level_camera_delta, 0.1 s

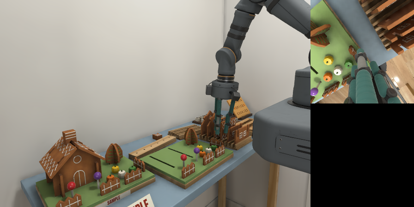R 257 281 825, -7 100 5, 62 0 78, 32. Base. Camera 381, -1 19 98, 100 4 0

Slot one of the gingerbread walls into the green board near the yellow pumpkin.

R514489508500482498500 B500500500
